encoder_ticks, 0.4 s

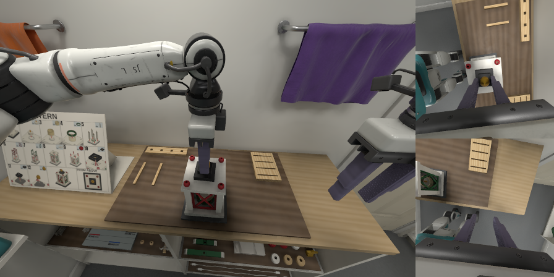R joints 105 67 -78 125 -70 107 -118, 333 -276 1097, 0 0 -100, 0 -100 0, 50. L joints 104 19 -88 97 -76 95 -11, 419 34 1066, 0 0 -100, 100 0 0, 37. Torso joints 397. Base. Head 4 40. Camera 155 6 1375, 76 6 -64, 8 -100 0
3240,2808,1162,3475,1254,3268,706,50,3227,2263,1051,3147,1180,3132,1921,37,397,0,0,2048,2098,2504

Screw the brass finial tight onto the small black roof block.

3239,2809,1161,3477,1252,3266,705,50,3264,2262,1006,3147,1210,3096,2487,37,398,0,0,2048,2099,2504
